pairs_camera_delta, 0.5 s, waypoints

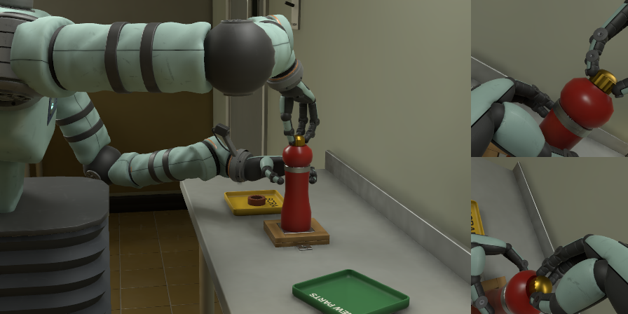R 111 -36 1203, -1 97 23, 71 -16 68, 16, tips 12 24 104, 21 52 105, 5 54 105. L 110 39 1228, 42 32 -85, -91 10 -41, 54, tips 13 -6 105, 20 -73 106, 5 -72 105. Base. Camera 428, 0 -97 -23

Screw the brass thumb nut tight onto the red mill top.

R: position x=+0 y=+0 z=+1 rotation rx=-0.2 ry=+58.1 rz=+13.8 grip=-15 thumb thumb_x=+2 thumb_y=+14 thumb_z=-4 index index_x=-2 index_y=-6 index_z=-2 middle middle_x=+0 middle_y=-7 middle_z=-3 | L: position x=+0 y=+0 z=+0 grip=+1 thumb thumb_x=+0 thumb_y=+0 thumb_z=+0 index index_x=+0 index_y=+0 index_z=+0 middle middle_x=+0 middle_y=+0 middle_z=+0 | base forward=+0 left=+0 turn_left=+0.0
